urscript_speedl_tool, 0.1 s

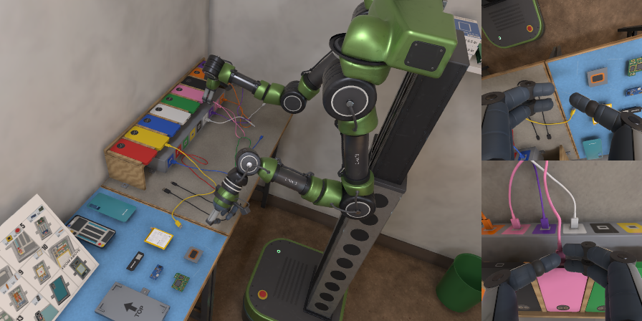R -59 934 1395, -17 98 9, -31 4 -95, 3, tips 0 -10 129, 12 10 131, -12 10 131. L 23 941 726, -8 100 2, -66 -3 -75, 18, tips 0 18 129, 12 -17 131, -12 -17 131. Base. Camera 1063, 6 68 73, 100 -9 0

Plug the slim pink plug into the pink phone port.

speedl(in_tool([0.007, -0.003, 0.001, 0.00, 0.00, 0.00]), a=5) # right
rq_move(244) # right
set_thumb([0.000, -0.010, 0.001]) # right
set_index([0.000, 0.010, 0.002]) # right
set_middle([0.000, 0.010, 0.001]) # right
speedl(in_tool([-0.004, 0.001, 0.002, 0.00, 0.00, 0.00]), a=5) # left
rq_move(218) # left
set_thumb([0.000, 0.000, 0.000]) # left
set_index([0.000, 0.000, 0.000]) # left
set_middle([0.000, 0.000, 0.000]) # left
set_base([0.004, 0.000, 0.01])
